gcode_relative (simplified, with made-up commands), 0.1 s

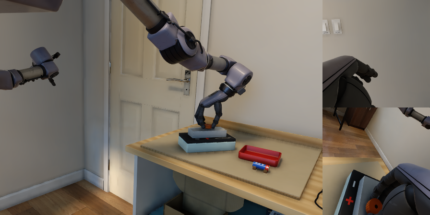R 477 -450 901, 1 0 -100, -33 94 0, 21, tips 15 30 124, 22 65 125, 5 66 125, -12 60 122, -31 60 110. L 518 407 1005, 61 15 -78, -8 -97 -25, 96, tips 15 12 123, 26 -105 124, 5 -106 125, -16 -106 122, -40 -102 103. Base. Camera -479 -624 1151, 91 36 -20, 37 -93 5

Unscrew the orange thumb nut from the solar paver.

T1 G91 G1 X0.0 Y0.0 Z0.0 A0.2 B0.0 C1.4 S8.4
T1 M100 (thumb) -0.5 -5.2 1.1
T1 M100 (index) 0.5 4.0 0.6
T1 M100 (middle) 0.0 2.5 0.6
